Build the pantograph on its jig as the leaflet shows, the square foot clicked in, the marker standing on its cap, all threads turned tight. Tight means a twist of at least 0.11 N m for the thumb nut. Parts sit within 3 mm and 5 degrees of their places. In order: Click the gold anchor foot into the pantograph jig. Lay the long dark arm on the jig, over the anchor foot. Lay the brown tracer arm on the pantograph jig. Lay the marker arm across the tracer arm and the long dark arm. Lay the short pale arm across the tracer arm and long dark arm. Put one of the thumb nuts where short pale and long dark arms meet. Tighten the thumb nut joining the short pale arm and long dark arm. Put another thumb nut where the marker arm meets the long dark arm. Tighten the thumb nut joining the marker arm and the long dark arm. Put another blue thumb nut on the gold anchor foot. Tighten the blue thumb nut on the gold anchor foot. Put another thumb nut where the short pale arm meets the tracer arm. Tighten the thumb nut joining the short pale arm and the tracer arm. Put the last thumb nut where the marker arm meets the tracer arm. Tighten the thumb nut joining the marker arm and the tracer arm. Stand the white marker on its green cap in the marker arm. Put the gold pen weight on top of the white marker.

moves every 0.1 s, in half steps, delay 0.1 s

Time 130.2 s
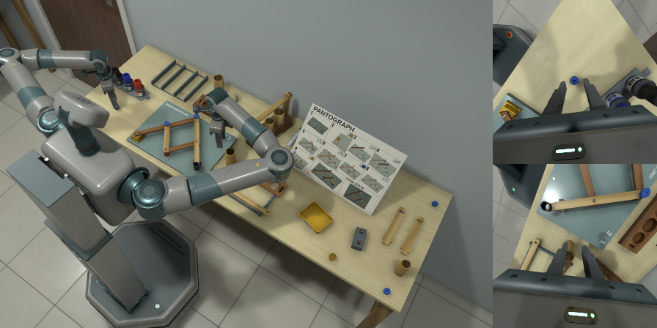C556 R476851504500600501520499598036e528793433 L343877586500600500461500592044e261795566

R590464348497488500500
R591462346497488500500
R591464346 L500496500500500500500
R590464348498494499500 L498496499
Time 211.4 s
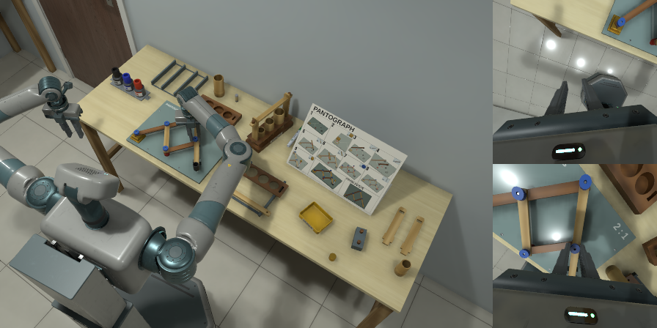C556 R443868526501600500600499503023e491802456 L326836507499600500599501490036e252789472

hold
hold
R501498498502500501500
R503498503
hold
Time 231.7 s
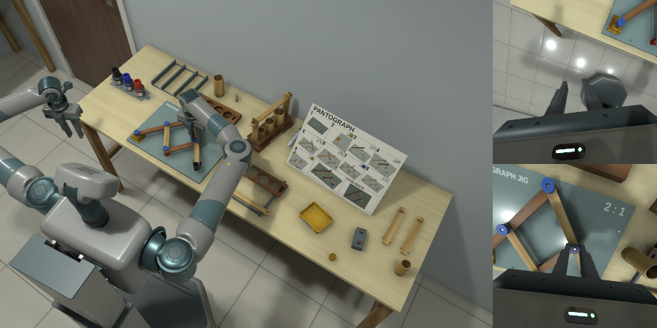C556 R444872527500600500579500439023e491799456 L326836507499600500599501490036e252789472

R501498496500656500500
R501498496500656500500
R501498496500656500500
R501498496499658502500
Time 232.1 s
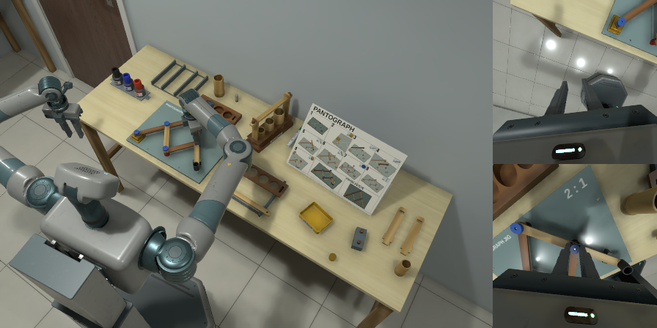C556 R443872527500600500506500400023e491800456 L326836507499600500599501490036e252789472

R501498496499658502500
R501498496499658502500
R500498497499656502500
R500498497500656500500
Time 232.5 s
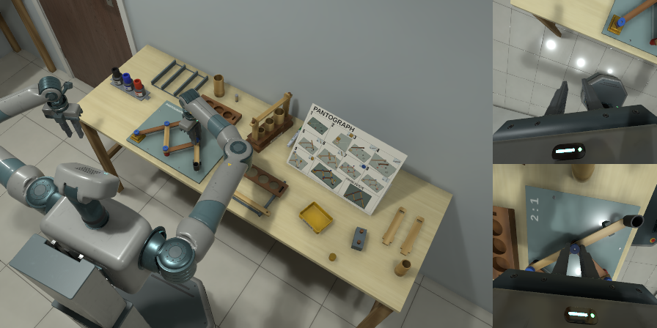C556 R444872527500600500429500430023e491800455 L326836507499600500599501490036e252789471

R500498497500656500500
R500498497500658500500e494514500
R500498497499658502500
R500498497499658502500
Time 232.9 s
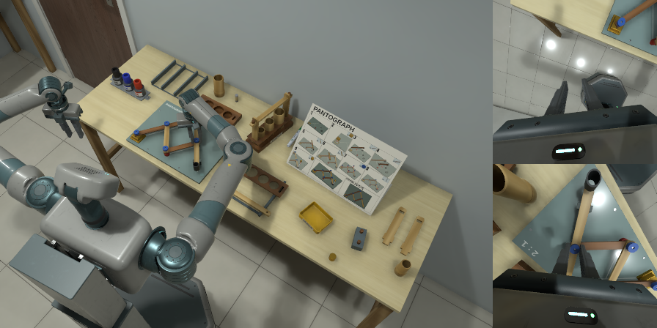C556 R444872527500600500400500507023e491802455 L326836507499600500599501490036e252789472

R500498497499656502500
R501498496500656500500
R501498496500654500500
R501498496500648500500
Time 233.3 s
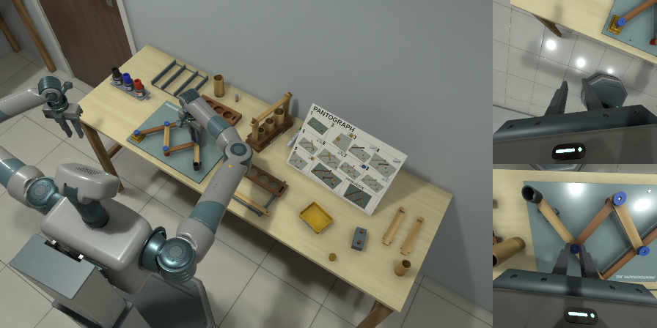C556 R444872527500600500440500580023e491803455 L326836507499600500599501490036e252789472

R500498497500636500500
R500498497500622500500
R500498497500604500500
R500498497500586500500
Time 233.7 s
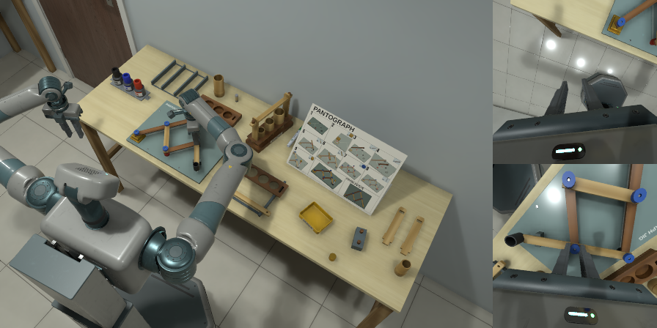C556 R444872527500600500505500600023e491804455 L326836507499600500599501490036e252789472

R500498497500566500500
R500498497500548500500
R500498497502530501500
hold
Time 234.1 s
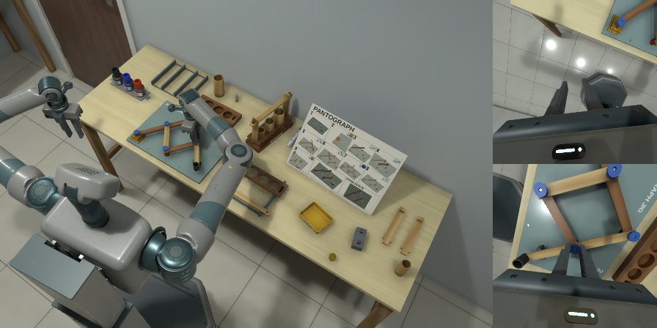C556 R443872527500600500535500594023e491805455 L326836507499600500599501490036e252789472

hold
hold
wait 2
R500498497500502500513
hold
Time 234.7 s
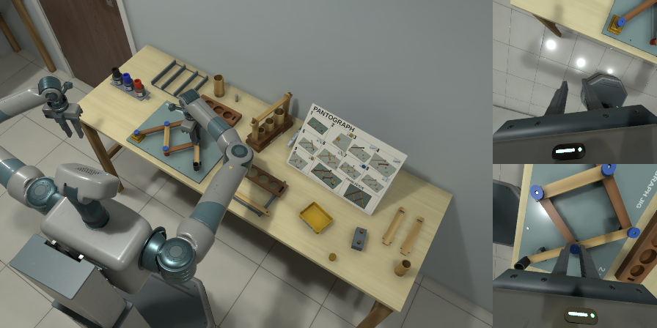C556 R444872527500600501537500593023e491805455 L326836507499600500599501490036e252789472

hold
R503498497
hold
R508476494500498500500
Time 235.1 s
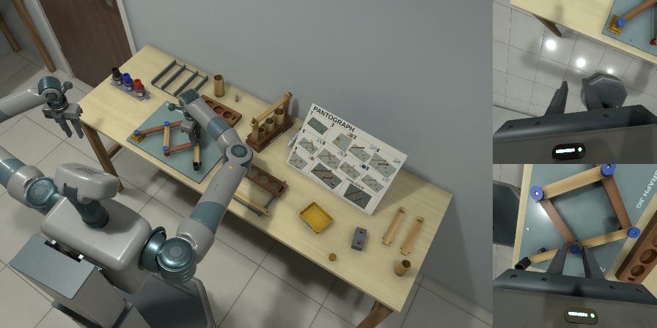C556 R443872527500600500538500593036e491805455 L326836507499600500599501490036e252789472

R515444489498494499495
R541414474497486495500
R573400455496474489500
R605398440495464485500
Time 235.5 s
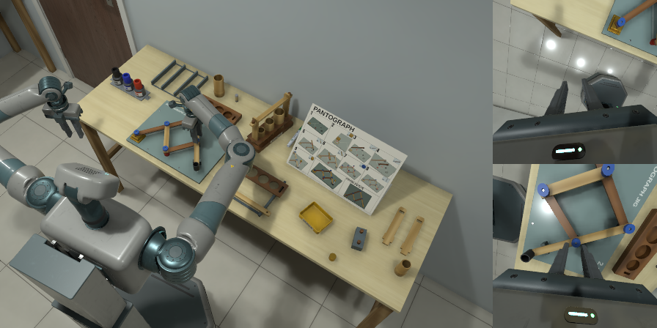C556 R448862524502600499532500595031e495799454 L326836507500600500599501490036e252789472

R624398436494456482500
R633402438494452479500e579414452
R638404445494450476500e574402445
R644408453495448475500e571394440
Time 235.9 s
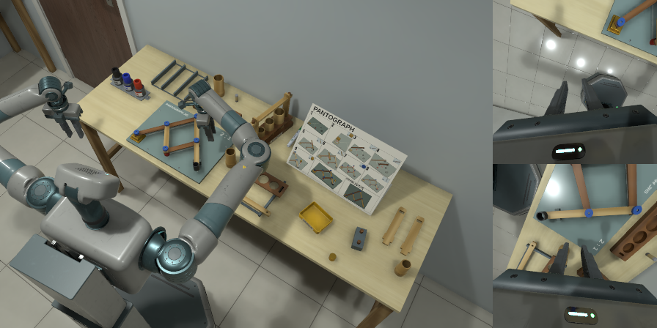C556 R468846515513599499508500600031e509786446 L326836507499600500599501490036e252789472

R649412462497446476500e568404434
R654416475500444476500e566424433
R659422487501442474500
R662428503504442474500
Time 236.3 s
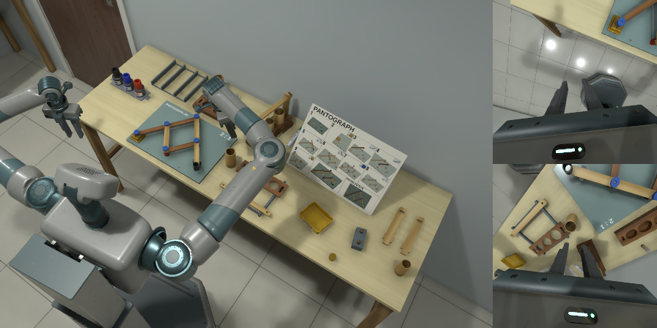C556 R492833510526596505478501597031e520773435 L326836507499600500599501490036e252789471

R664436515508440472500
R664442531509440474500
R662452545512440474500
R660460559514440475500
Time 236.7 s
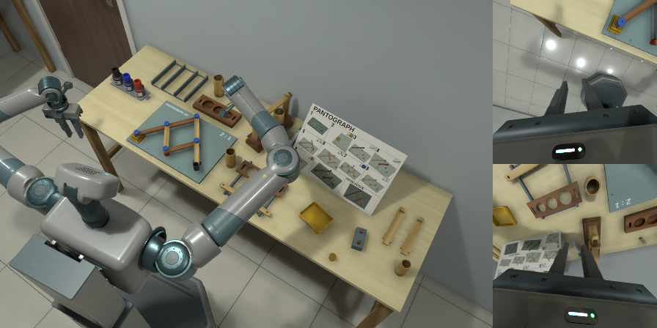C556 R517824514535592519448503585031e529769424 L326836507499600500599501490036e252789471

R655472571515440476500
R649488581517442478500
R639508586518446479500
R609532570516458485500
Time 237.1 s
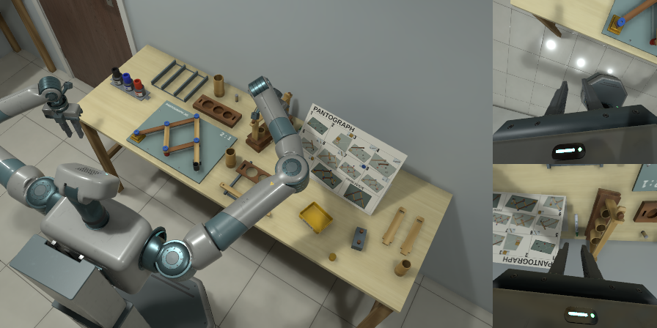C556 R541821526537585537424505565031e534772418 L326836507499600500599501490036e252789471

R566556543511474491500
R528554519
hold
hold
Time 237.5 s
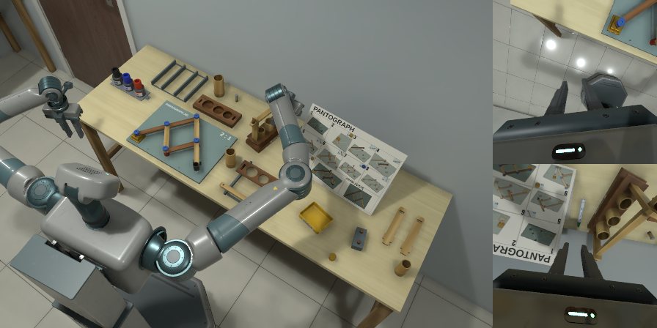C556 R550829532536582545418505556031e536778417 L326836507499600500599501490036e252789471

R500504497
hold
hold
hold
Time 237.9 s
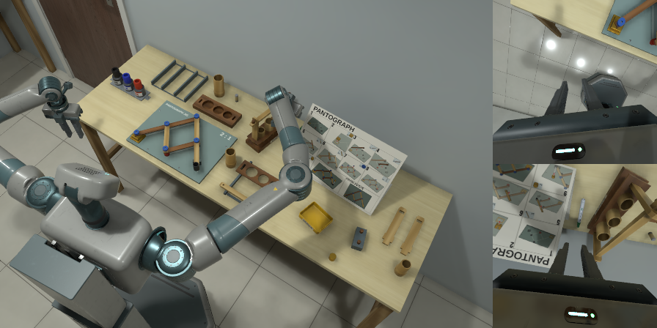C556 R550830532536582545418505556031e536779417 L326836507499600500599501490036e252789471

hold
R497498497
hold
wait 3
R501518498
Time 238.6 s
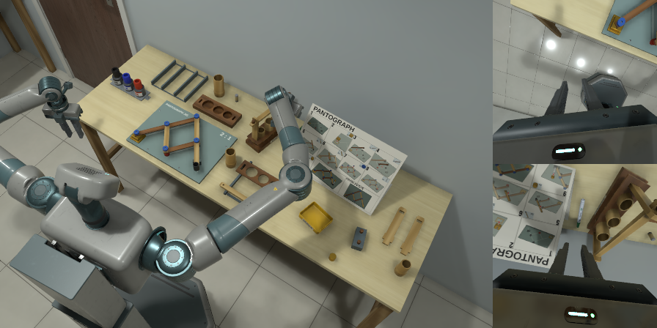C556 R549830532536582545418505556031e536779417 L326836507499600500599501490036e252789471

R501540498
R501568498
R500588500
R500606500
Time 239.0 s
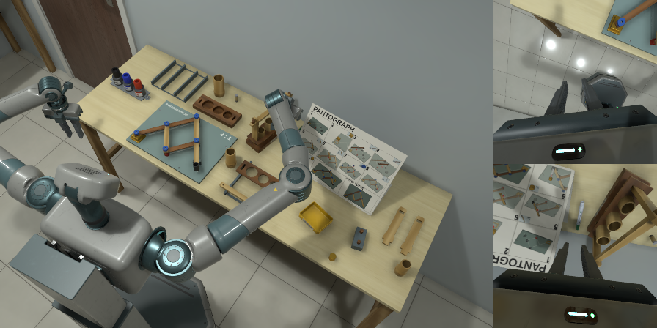C556 R549838532536582545418505556031e537783417 L326836507499600500599501490036e252789471

R500616500
R500622497
R500624497
R500620497
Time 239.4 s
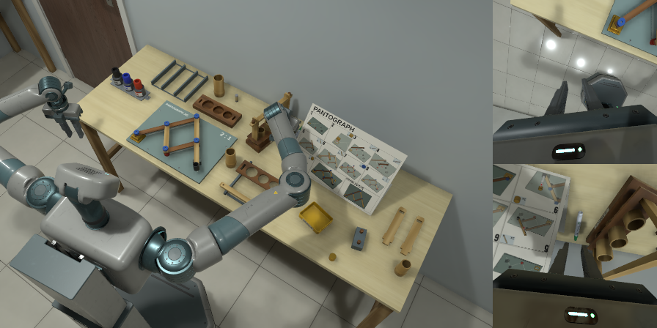C556 R549857532536582545418505556031e537793418 L326836507499600500599501490036e252789471

R500612497
R500594497
R501576496
R500548497
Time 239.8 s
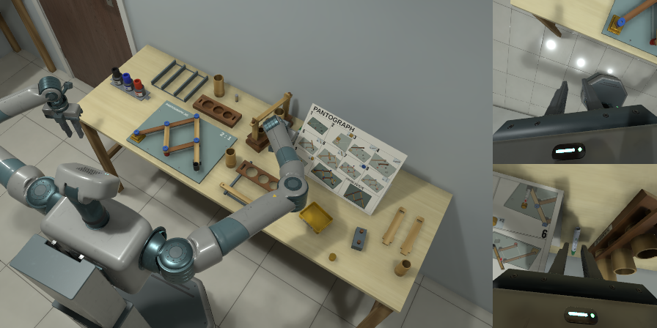C556 R549873532536582545418505556031e536802419 L326836507499600500599501490036e252789471

hold
hold
hold
hold
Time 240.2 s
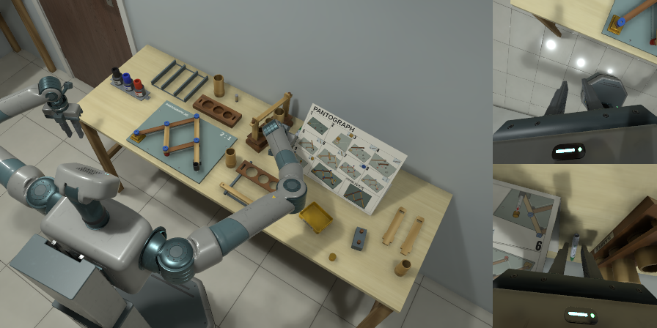C556 R549877532536582545418505556031e535804419 L326836507499600500599501490036e252789471

R501512496500498500500e497500503
R502526494e496510505
R502530494
R503524497
hold
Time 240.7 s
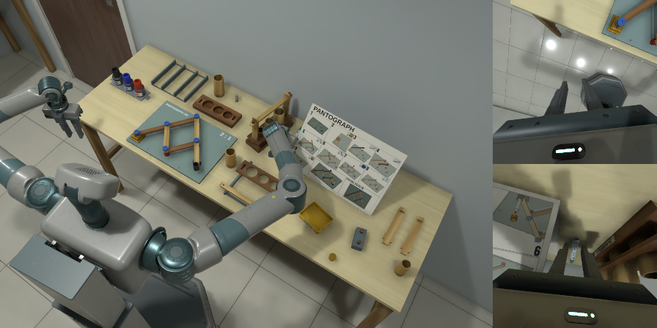C556 R549880532535582545417505556031e535805419 L326836507499600500599501490036e252789471

hold
hold
R500498497501500498469
hold
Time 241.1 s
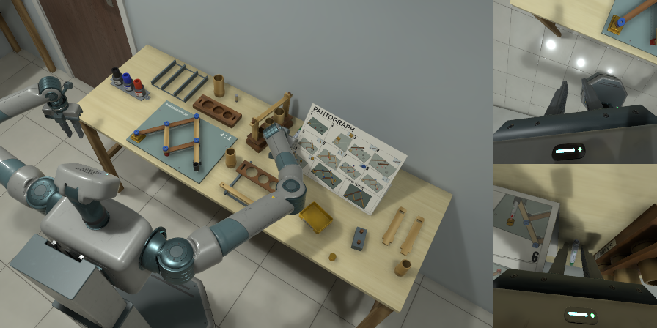C556 R550882532535582545417505556029e535806419 L326836507499600500599501490036e252789471

hold
R500498497500500500500
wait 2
R492468493499500504500
R482436484498502509500
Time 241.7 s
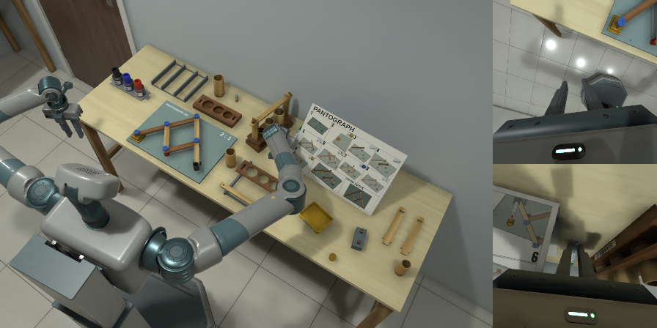C556 R549882532536582545417506556015e535806419 L326836507499600500599501490036e252789471

R459402467494506522500
R438384449492510533500
R419376438487514542500
R407374433486514546500e518432476 Le503500505
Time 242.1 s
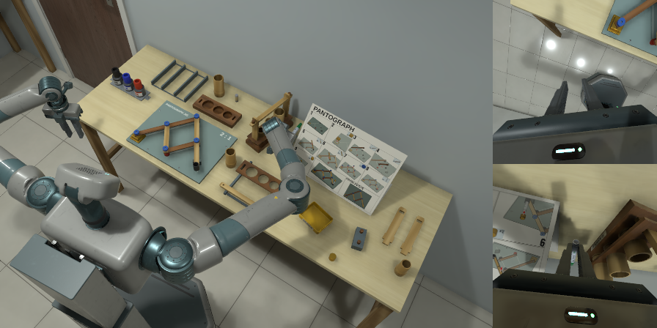C556 R543867527528586542419498558015e539797414 L326836507499600500599501490036e252789471

R399376431484516549500
R391380430481518552500
R386384427477520554500
R379390429474520557500
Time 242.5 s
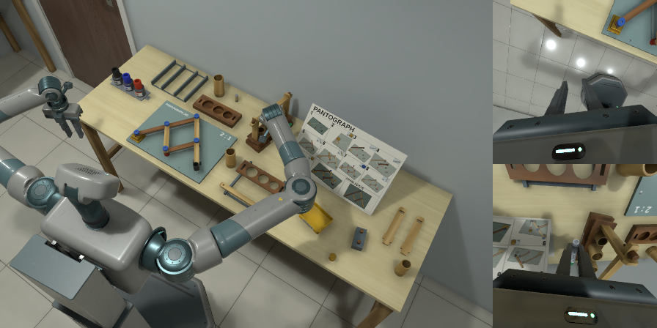C556 R527848517508594533427482566015e541787411 L326836507499600500599501490036e252789471

R369396429473522559500
R359404431469522560500
R348416432465524562500
R339428435461524564500
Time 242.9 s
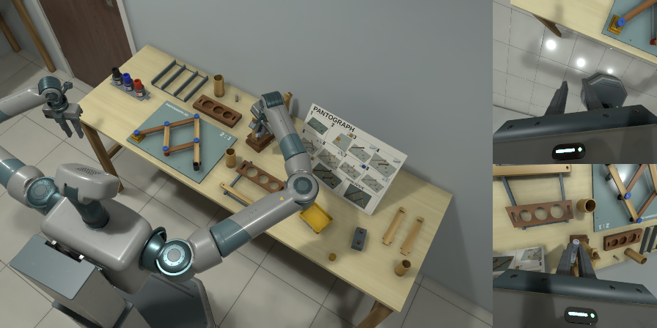C556 R507833507481596521443472578015e540783412 L326836507499600500599501490036e252789471

R334446438457524566500
R329464444454524566500
R325484449451524566500e481546534
R324502456448522563500
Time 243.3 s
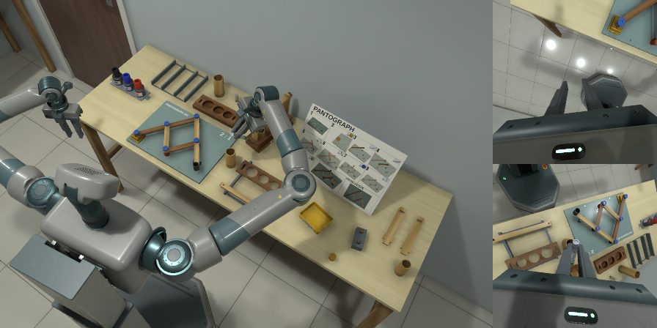C556 R481825498451587505464475590015e538786416 L326836507499600500599501490036e252789471

R329520463448520560500
R339534472449518556500
R372544479459514544500
R411548487471510530500
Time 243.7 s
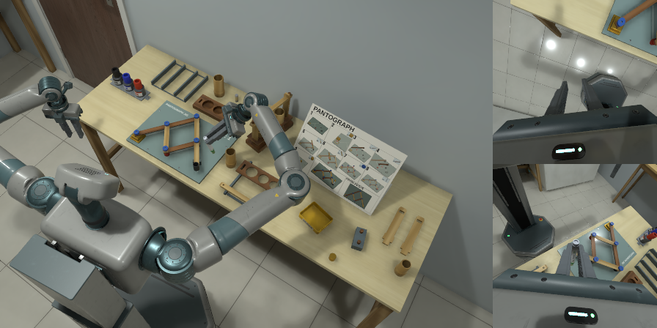C556 R454828493426567490480492598015e534798422 L326836507499600500599501490036e252789471

R451536492484506518500
hold
hold
R500500497500500500500
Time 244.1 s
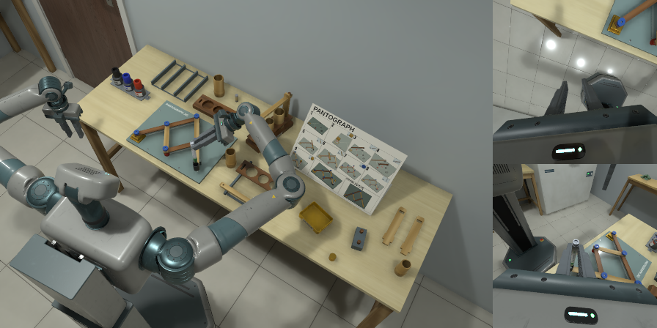C556 R446834492419557486483500599015e533804422 L326836507499600500599501490036e252789471

R500500497
hold
R503502497
R504508498498500499500
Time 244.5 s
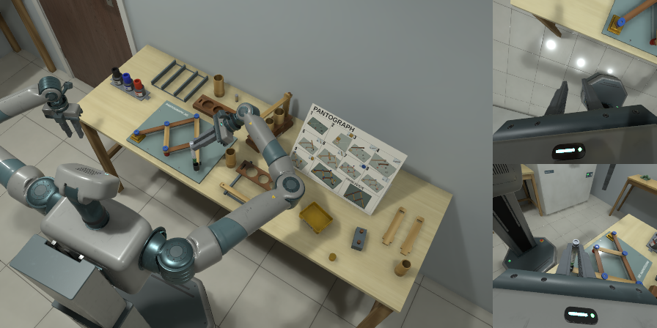C556 R445834492419557486483500599015e533804423 L326836507499600500599501490036e252789471

R505518497
R504526498
R503534497
R501540498
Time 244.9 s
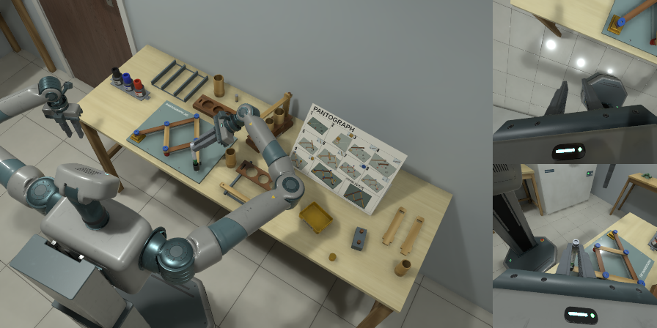C556 R446837492419558486483501599015e532806423 L326836507499600500599501490036e252789471

R500546497
R500548497
R500548497
R501546498
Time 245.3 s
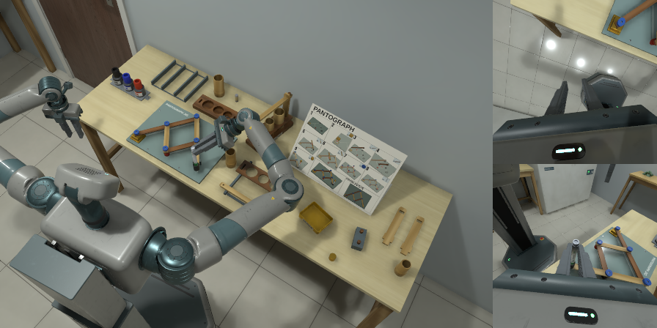C556 R446844492419558486483501599015e532810422 L326836507499600500599501490036e252789471

R501542498
R501534498
R500526497
R501518496
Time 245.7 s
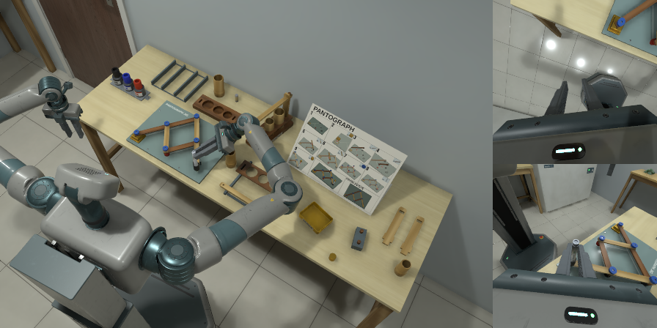C556 R446851492419558486483501599015e531813422 L326836507499600500599501490036e252789471

R501512496
hold
hold
R501500498500500500525
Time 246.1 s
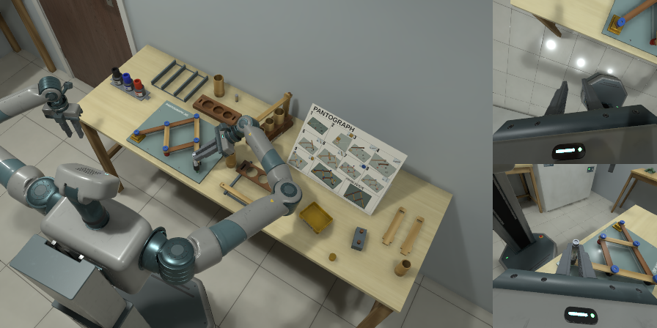C556 R446853492419557486483501599015e531814422 L326836507499600500599501490036e252789471

hold
hold
hold
R505494497
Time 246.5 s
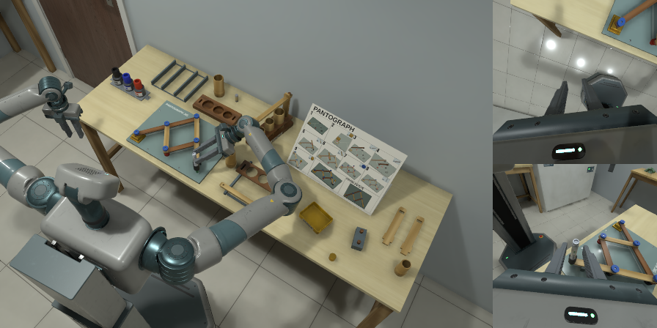C556 R446853492419558486483501599040e531814422 L326836507499600500599501490036e252789471

R529478494500500497500
R561464487502498494506
R599462462507498482500
R627474433511496472500
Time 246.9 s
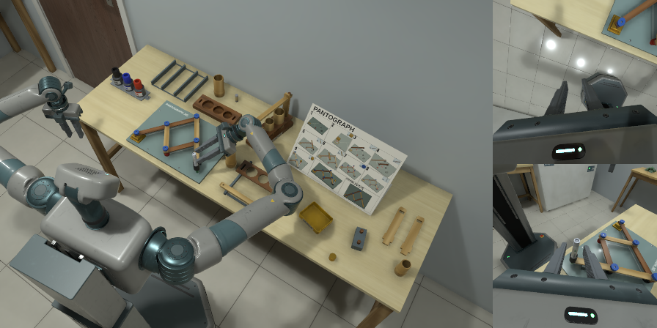C556 R451850491421559486483501599046e534810419 L326836507499600500599501490036e252789471

R643488405513494464500
R650498391514492459500
R651502387515492458500
R649504386514492456500
